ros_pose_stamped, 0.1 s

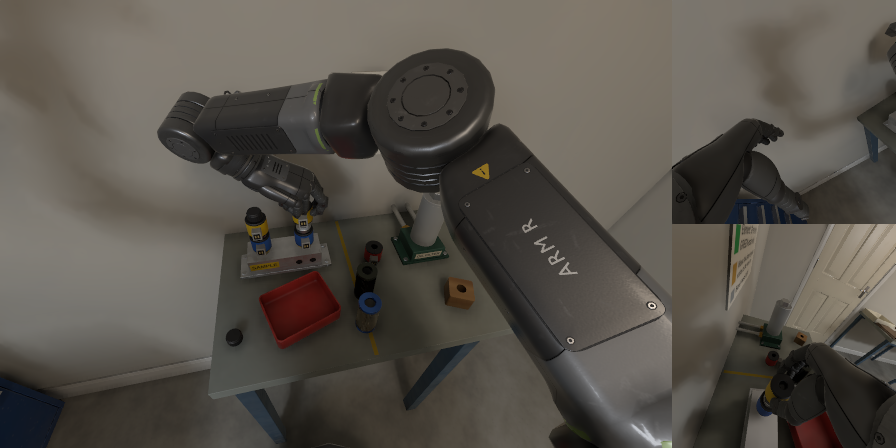R 538 -45 960, 21 -17 -96, -35 -93 9, 32, tips 15 24 124, 24 70 125, 6 71 125, -10 43 56, -22 42 51. L 468 369 1187, 0 0 -100, -100 0 0, 96, tips 15 12 123, 21 -106 124, 4 -106 125, -13 -107 122, -28 -104 102. Base. Head -12 38. Camera 135 -15 1308, 69 -17 -70, -21 -98 3
right_pose: {position: {x: 0.5378, y: -0.0448, z: 0.9604}, orientation: {x: 0.976, y: -0.171, z: 0.118, w: 0.066}}
right_gripper: {position: 0.0319}
right_thumb: {thumb_x: 0.0151, thumb_y: 0.0237, thumb_z: 0.1241}
right_index: {index_x: 0.0237, index_y: 0.0701, index_z: 0.1251}
right_middle: {middle_x: 0.0062, middle_y: 0.0712, middle_z: 0.1248}
right_ring: {ring_x: -0.0102, ring_y: 0.0431, ring_z: 0.0561}
right_little: {little_x: -0.0219, little_y: 0.0417, little_z: 0.0513}
left_pose: {position: {x: 0.4676, y: 0.3693, z: 1.1874}, orientation: {x: 0.707, y: -0.707, z: -0.001, w: 0.001}}
left_gripper: {position: 0.0960}
left_thumb: {thumb_x: 0.0151, thumb_y: 0.0120, thumb_z: 0.1231}
left_index: {index_x: 0.0211, index_y: -0.1057, index_z: 0.1242}
left_middle: {middle_x: 0.0040, middle_y: -0.1062, middle_z: 0.1253}
left_ring: {ring_x: -0.0125, ring_y: -0.1069, ring_z: 0.1215}
left_little: {little_x: -0.0281, little_y: -0.1044, little_z: 0.1022}
base: {forward: 0.0000, left: 0.0000, turn_left: 0.000}
head: {pan: -0.217, tilt: 0.663}

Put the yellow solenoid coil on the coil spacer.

right_pose: {position: {x: 0.5380, y: -0.0451, z: 0.9453}, orientation: {x: 0.976, y: -0.171, z: 0.118, w: 0.066}}
right_gripper: {position: 0.0170}
right_thumb: {thumb_x: 0.0164, thumb_y: 0.0441, thumb_z: 0.1188}
right_index: {index_x: 0.0224, index_y: 0.0614, index_z: 0.1229}
right_middle: {middle_x: 0.0060, middle_y: 0.0613, middle_z: 0.1217}
right_ring: {ring_x: -0.0105, ring_y: 0.0427, ring_z: 0.0558}
right_little: {little_x: -0.0215, little_y: 0.0417, little_z: 0.0512}
left_pose: {position: {x: 0.4676, y: 0.3691, z: 1.1876}, orientation: {x: 0.707, y: -0.707, z: -0.001, w: 0.001}}
base: {forward: -0.0002, left: -0.0001, turn_left: 0.000}
